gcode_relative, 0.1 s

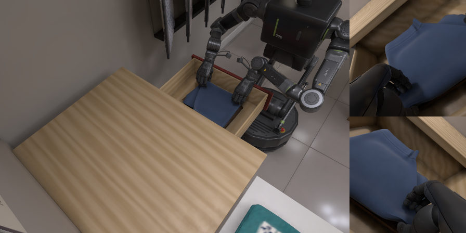R 380 -279 69, 0 7 -100, 99 11 1, 33, tips 15 23 124, 21 71 125, 4 71 125, -12 72 122, -27 74 109. L 372 -79 68, 0 -7 -100, -100 5 0, 34, tips 15 -22 124, 21 -71 126, 4 -72 126, -13 -71 122, -28 -74 110. Base. Camera 1214 254 1110, -41 -41 -81, -64 76 -6

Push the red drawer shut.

T1 G91 G1 X0.4 Y0.4 Z9.0 A0.0 B0.0 C0.0 S34.8
T1 M100 (ring) 0.0 0.9 0.0
T2 G91 G1 X0.5 Y0.1 Z9.5 A0.0 B0.0 C0.0 S35.5
